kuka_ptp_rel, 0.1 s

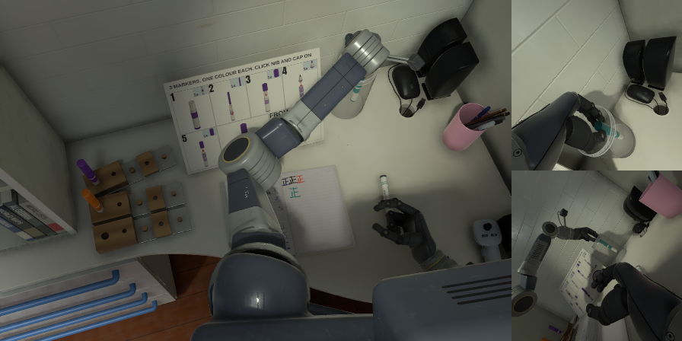R joints 59 -26 -31 85 88 -81 -24, 362 -3 114, 0 99 15, 100 0 0, 29, tips 15 25 124, 24 69 125, 6 69 125, -10 40 66, -21 39 59. L joints 12 64 -54 57 30 -68 34, 695 95 175, 2 -4 -100, -100 0 -2, 11, tips 16 -31 124, 24 -57 126, 6 -57 125, -10 -43 56, -22 -42 51. Torso joints 581. Base. Camera -13 199 1132, 38 8 -92, 23 -97 1

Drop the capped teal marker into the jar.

L: GRIP(0.0)
L: SET_thumb({thumb_x -1.0, thumb_y 5.0, thumb_z 2.0})
L: SET_index({index_x 1.0, index_y -4.0, index_z 2.0})
L: SET_middle({middle_x 0.0, middle_y 0.0, middle_z 1.0})
